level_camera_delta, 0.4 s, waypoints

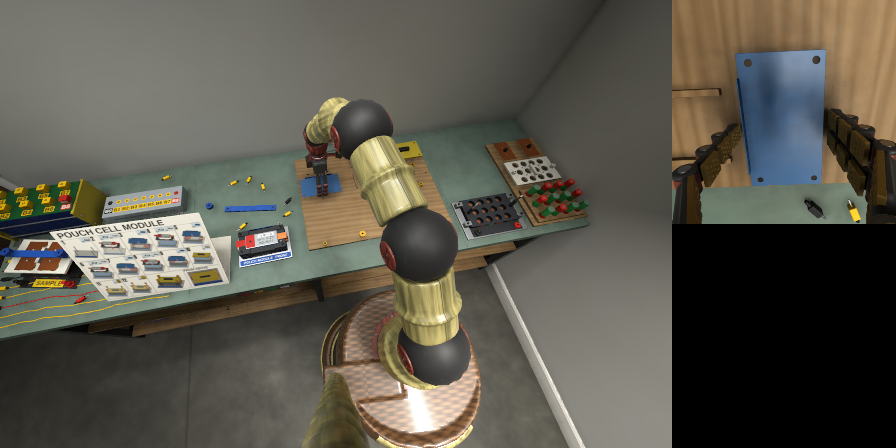R -64 904 647, 0 100 0, 20 0 -98, 100. Camera 942, 0 89 45, 100 0 0

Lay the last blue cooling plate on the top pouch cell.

R500507500500501500500
